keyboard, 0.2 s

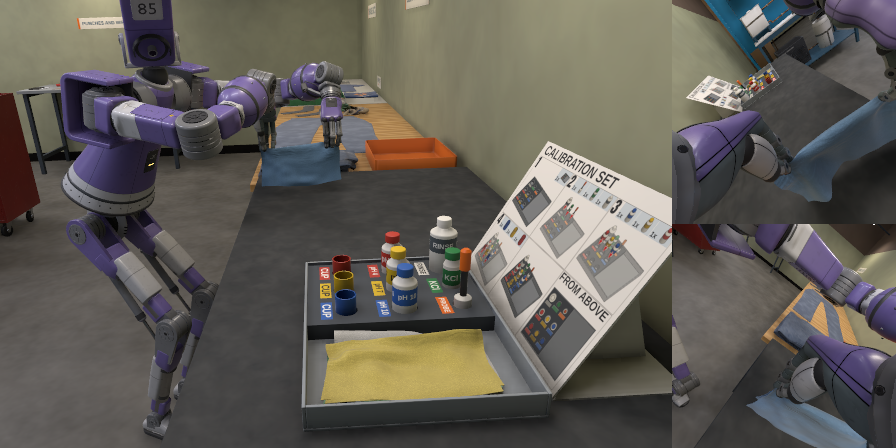R -229 322 1517, 0 100 0, -7 0 100, 0, tips 14 44 124, 22 49 125, 7 54 127, -13 47 121. L -33 322 1538, 0 100 0, -8 0 100, 0, tips 13 -43 124, 22 -51 126, 4 -53 124, -13 -47 122. Base. Camera 480, -1 36 93, 100 3 0

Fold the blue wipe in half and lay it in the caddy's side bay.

R> d3 r17 s6 L> d2 r16 s8
